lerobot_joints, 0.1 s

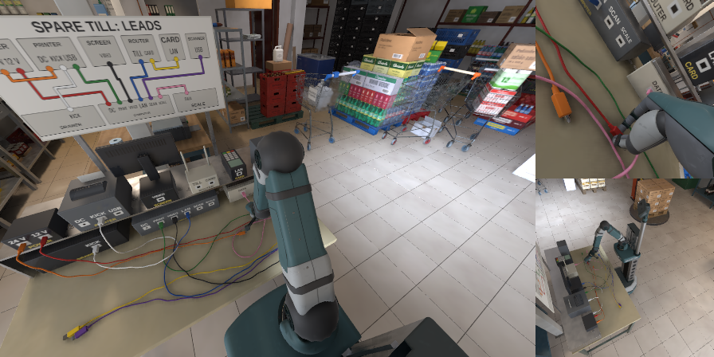R joints 9 33 132 -23 -19, 518 -66 16, 3 -20 -98, 99 11 0, 0, tips 15 35 125, 16 56 126, 6 44 70. Torso joints 657. Base. Head -28 42. Camera 14 133 766, 66 -35 -67, -47 -88 0
{"j1.pos": 8.6, "j2.pos": 33.0, "j3.pos": 131.7, "j4.pos": -23.5, "j5.pos": -19.1, "grip.pos": 0, "thumb_x.pos": 15.3, "thumb_y.pos": 34.8, "thumb_z.pos": 124.6, "index_x.pos": 15.9, "index_y.pos": 56.4, "index_z.pos": 125.8, "middle_x.pos": 6.3, "middle_y.pos": 43.6, "middle_z.pos": 69.6, "t1.pos": 657.0, "forward.pos": 0.0, "left.pos": 0.0, "turn_left.pos": 0.0, "pan.pos": -28.1, "tilt.pos": 42.0}

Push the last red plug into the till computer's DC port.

{"j1.pos": 7.7, "j2.pos": 33.2, "j3.pos": 132.5, "j4.pos": -25.9, "j5.pos": -27.2, "grip.pos": 1, "thumb_x.pos": 16.4, "thumb_y.pos": 47.8, "thumb_z.pos": 120.6, "index_x.pos": 18.1, "index_y.pos": 43.3, "index_z.pos": 121.2, "middle_x.pos": 6.3, "middle_y.pos": 43.6, "middle_z.pos": 67.6, "t1.pos": 656.9, "forward.pos": 0.0, "left.pos": 0.0, "turn_left.pos": 0.0, "pan.pos": -28.1, "tilt.pos": 42.0}
